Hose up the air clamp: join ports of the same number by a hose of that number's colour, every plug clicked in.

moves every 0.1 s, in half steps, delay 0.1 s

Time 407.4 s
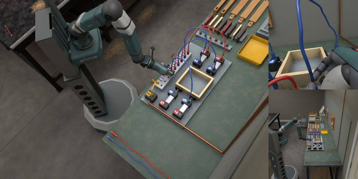C560 R510797444570566528544492411000t518535606i520555607m506544573e442681459

R501526504i502485490m500500497
R499532504m500500497
R495536505i503485491m500500497
R495530505m500500497
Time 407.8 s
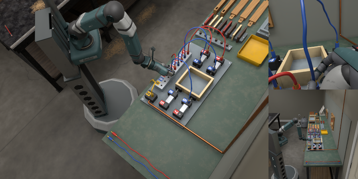C560 R511799444571565528544491411000t519537603i519554606m506544570e444684459

hold
Rt500513495m500500497
hold
R495526505502500502500i502485493m500500498
R498514502t499505501i501494499m500500501
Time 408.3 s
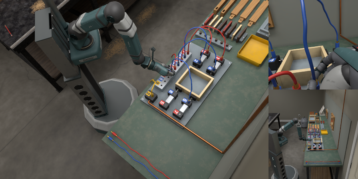C560 R511799444571565528544490411000t520538603i520554606m506544565e444684459

R498502498500500500500t497488508i497512506m500500506
R485494491500504498500t498476510i496526508m500501507
R470484485500506498500t496475508i495529506m500500506
R455460480497506506500t495482503i497519502m500500505
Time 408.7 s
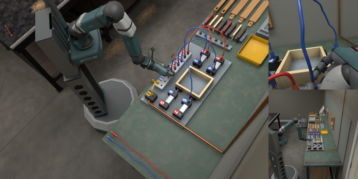C560 R509799443571565528544491410010t518529610i518564611m506544570e443683458

R447440480496504513500t498492500
R444426482495502519500t499498499
R447418480494498523500i500499500
R444418474493498527500i500499500
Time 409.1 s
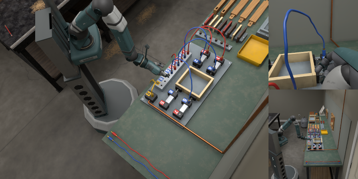C560 R496785438564573523542492410037t515511612i515583613m506544575e425663461

R441426467493498529500
R437438454493500529500
R435452442492502531500
R437468430494502532500
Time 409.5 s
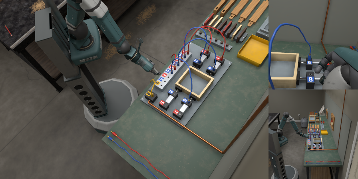C560 R484771431550585520543496410037t515512612i515582613m506544575e407652466

R437482422495502530500
R438496416497502528500
R438502412497502528500
R438504412499502526500
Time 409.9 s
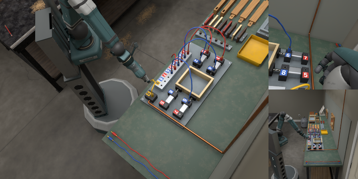C560 R468767413528595516542503409036t515512612i515582613m506544575e397649466

R436506412502502525500
R436514414502502523500
R434522413502502521500
R435532417503502519500
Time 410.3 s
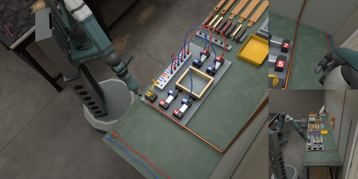C560 R455770396511598517540512409036t515512612i515582613m506544575e397652457

R434540423503502515500
R434548427502504513500
R435554432502504511500
R438560436501506508500
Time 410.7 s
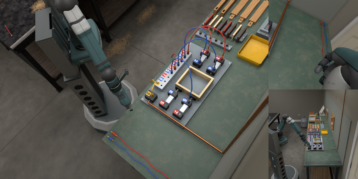C560 R441779380500598520536519408036t515512612i515582613m506544575e398658444

R439564441501506506500
R439566443501506506500
R441566443501506506500
R445562446499504504500
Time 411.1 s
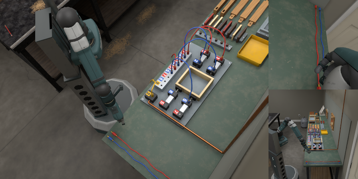C560 R430791369496598522531522407036t515512612i515582613m506544575e398665433

R449554452499504504500
R462540465
R474528475500502502500
R484514487
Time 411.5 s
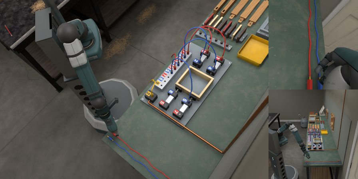C560 R419804358494597523527523407036t515512612i515582613m506544575e396675421

R492504497
hold
hold
hold
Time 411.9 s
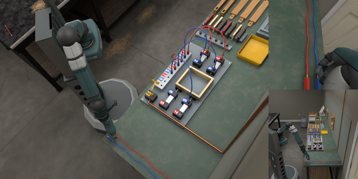C560 R418805357494597522527523407036t515512612i515582613m506544575e395676421

hold
hold
R502500502
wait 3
R512508488500498500500
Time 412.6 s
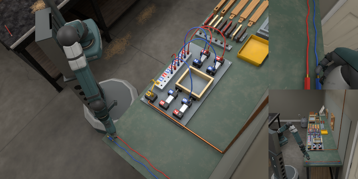C560 R418805357494597522527523407036t515512612i515582613m506544575e395676421

R529518475500496500500
R543526463500494500500
R548528458500492500500
R543528463498494500500
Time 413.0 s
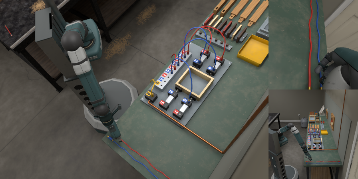C560 R426810350492597522531524408036t515512612i515582613m506544575e400684416

R533528473498496500500
R519524487
R504520499
R485512514498502500500
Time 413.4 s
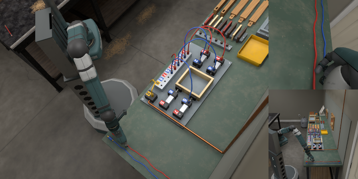C560 R430816346492597522533523408036t515512612i515582613m506544575e402690413

R468504529498504500500
R454502541500506500500
R447502547502508500500
R445502549502508500500
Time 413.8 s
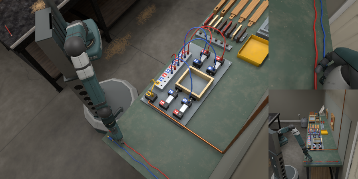C560 R422816354494598521529522407037t515512612i515583613m506544575e399685415

R443502549502508500500
R443502549502508500500
R445502547502508500500
R453502538502508500500
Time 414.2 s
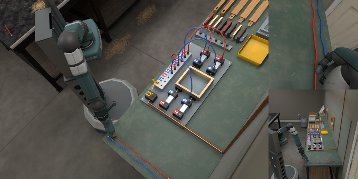C560 R411816364495598521523522405037t515512612i515583613m506544575e393679417

R464502530502506500500i500498500
R479502517
hold
hold
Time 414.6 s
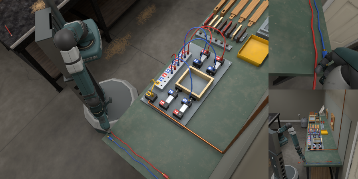C560 R406816368495598522521522405036t515512612i515582613m506544575e391678418

Ri500499501
hold
hold
hold
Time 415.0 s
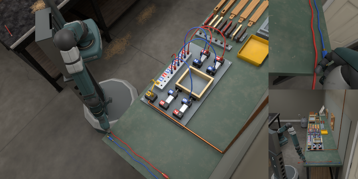C560 R406816368495597522521522405036t515512612i515582613m506544575e391678418

Ri499500500
hold
R497496504502502500500t501508494i501491494
R491480505502506498500t502512494i502489494
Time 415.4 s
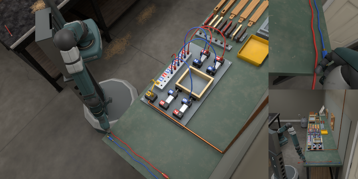C560 R406816368495597522520523405034t515513611i515580612m506544575e391677418

R483476505505512497500i502490495
R473494505509522495500i501494499
R465516504513530494500t500501500i500496500
R461526501513532494500
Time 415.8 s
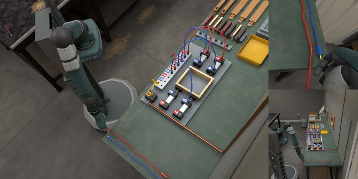C560 R401814369502596529506528404018t517523606i517569608m506544575e388676419

R461528503513532494500t500500501
R461526503513532494500t500501500
R460526505513532494500t500506498i501494497m500500498
R463524504513530496500t500502499i500498499m500500499
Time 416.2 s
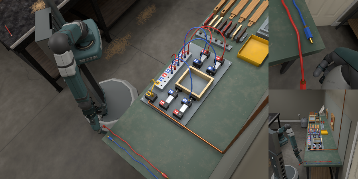C560 R393820370515592536484538409016t517524606i517567607m506544574e383681415

R467522504511526496500t501507498i501494498m500500498
R475516502507520497500t500500501i499503502m500500501
R484510501504512499500
R492504501502506500500
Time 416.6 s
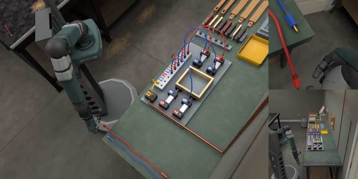C560 R388824371522589539471544415012t517528606i517566608m506543574e380684412

hold
R500500500500500500500
hold
hold
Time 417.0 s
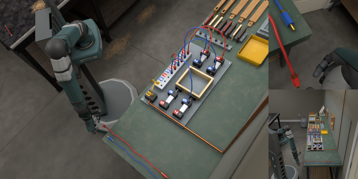C560 R388824371523589539471544415014t517527607i517567608m506544574e379684412

hold
R506514503492502499500
R511530506486504498500
R517538507484504497500
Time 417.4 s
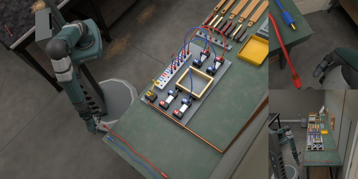C560 R389827372524591534470540414014t517527607i517567608m506544574e380686411

R524538504486502498500
R526532503492498499500
R524522500496496499500
R516510499500496500500
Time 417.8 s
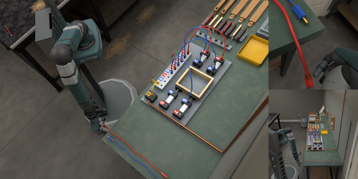C560 R394834372525593528471535411014t517527607i517567608m506544574e384691408

R506502499
R500500500500500500500
R500500502
hold
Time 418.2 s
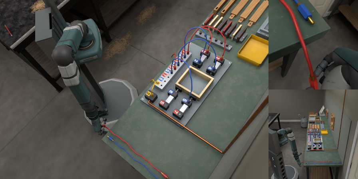C560 R395834372525593528472535411014t517527607i517567608m506544574e384692408

Rt501505500i501495500
hold
Ri501494500
Ri500494500
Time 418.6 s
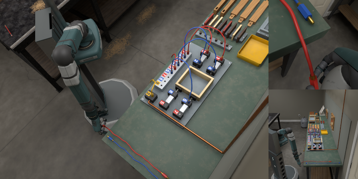C560 R395834372525593528472535411008t518531607i518563608m506544574e384691408

Rt500501500i500495500
Rt500501500i501494500
Rt500503500i501494500
Rt500500499i500498499
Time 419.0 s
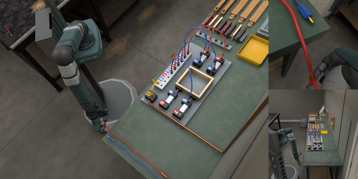C560 R395834372525593528472535411004t518532607i519557609m506544574e384691408

Rt500502498i500497497m500500498
Rt501505497i501496496m500500497
hold
Rt500506498i501494497m500500497
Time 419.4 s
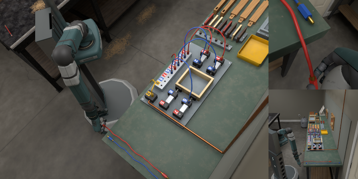C560 R395834372525593528472535411003t518533606i518558608m506544572e384691408

Rt500505498i501493497m500500497
Rm500500497
Rm500500497
Rt501507496i502491495m500500497
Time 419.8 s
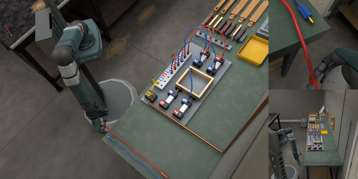C560 R395834372525593528472535411003t518533607i518558609m506544568e384691408

R500500498t501514492i503485491m500500497
R502496498t503521487i505479485m500500497
R507476495498498500500
R510452492498496500500t503522486i505478484m500501498
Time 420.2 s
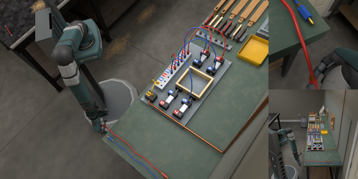C560 R396832371525593528472535410003t518533607i518557609m506544565e384690409

R516426489498492502500i505478484m500501498
R521408483496490501500
R524400482496490501500
R524398480498490502500
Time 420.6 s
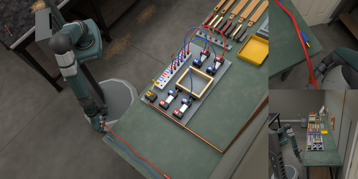C560 R399814368522594527478532408003t519533607i518557609m506545563e386676419

R524396478498490502500
R524396478498490502500
R524396478500488502500
R522398478501486504500
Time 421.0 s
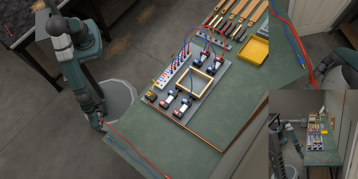C560 R403794364519594527484530406003t519533607i518557609m506545563e386666428

R523398476501486504500
R523396476501488504500
R523398476501486504500
R523398476501486504500
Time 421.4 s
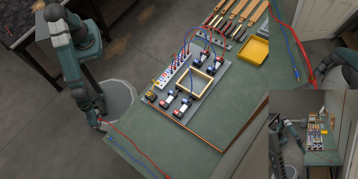C560 R408768358513595529494530405003t519533607i518557609m506545563e386658440

R521398475501486504500
R521398475501486504500
R523398476501488504500
R523398476501488504500
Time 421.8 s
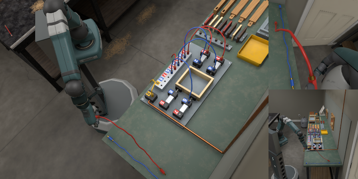C560 R412748353507595531502531405003t519533607i518557609m506545563e386656444

R520400479501488504500
R515406486501488504500
R509414495502490502500
R506418503504492503500
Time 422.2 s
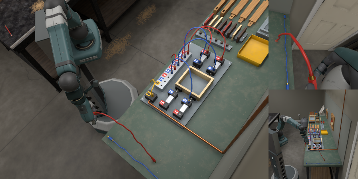C560 R415724349501595532511532406003t519533607i518557609m506545563e387655445

R505422509504494503500
R502424511504494503500
R500424514506494503500
R499426516506494503500
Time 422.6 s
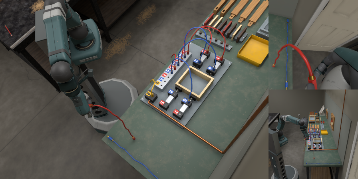C560 R415707352498594535515535408003t519533607i518557609m506545563e387655445

R498426524506492503500
R493428537506492503500
R487436552507490505500
R480446568509488506500t501522485
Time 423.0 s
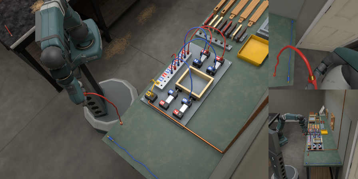C560 R413692360492592539520539410003t519533607i518557609m506545563e386653449

R474462581509488506500
R470478590509488506500
R466490598509488506500
R464496599509486506500
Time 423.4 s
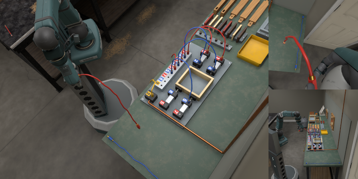C560 R406686379485589543526546415003t519533607i518557609m506545563e382648464

R464498599509488504500
R464502599509490504500
R466510600511490504500
R470522598511494504500
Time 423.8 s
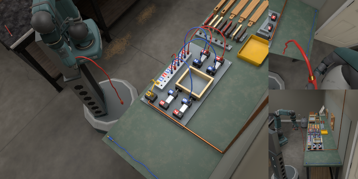C560 R398686402479585548532552421003t519533607i518557609m506545563e377645483

R478542590516502503500
R484560580520506503500
R495578564519512505500
R503590549517518505500
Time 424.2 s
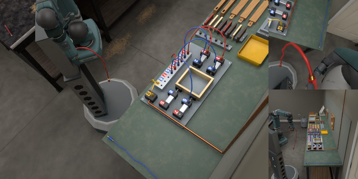C560 R395696418478579557529561426003t519533607i518557609m506545563e375646494

R508598538515520505500
R511600532511522506500
R513602531507522505500
R513600529503520505500
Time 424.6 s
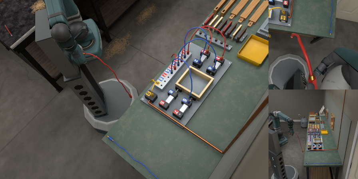C560 R397718427485572568515570430003t519533607i518557609m506545563e374646496

R521598520495518503500
R532594506486516500500
R544578483477512494500
R554558461470508489500
